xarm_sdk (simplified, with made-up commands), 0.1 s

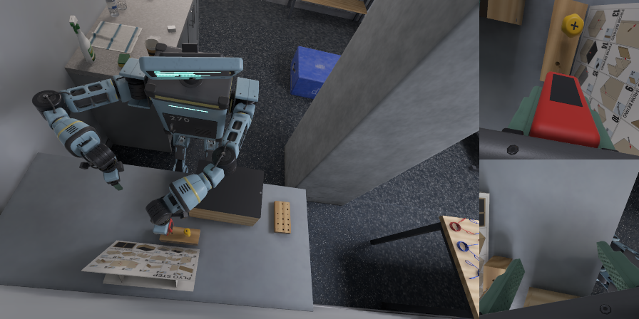R 413 -262 1058, -1 0 -100, -90 -43 1, 90. L 582 -17 1010, 2 2 -100, 100 0 2, 42. Base. Camera 794 161 2058, -49 9 -87, -8 98 15
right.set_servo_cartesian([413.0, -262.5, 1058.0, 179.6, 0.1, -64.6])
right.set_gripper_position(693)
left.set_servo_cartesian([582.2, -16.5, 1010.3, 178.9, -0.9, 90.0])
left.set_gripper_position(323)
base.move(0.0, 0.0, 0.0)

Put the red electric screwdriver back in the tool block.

right.set_servo_cartesian([412.8, -262.6, 1057.6, 179.6, 0.1, -64.6])
right.set_gripper_position(694)
left.set_servo_cartesian([581.9, -16.6, 1010.3, 179.0, -0.9, 90.0])
left.set_gripper_position(247)
base.move(-0.1, 0.0, 0.0)
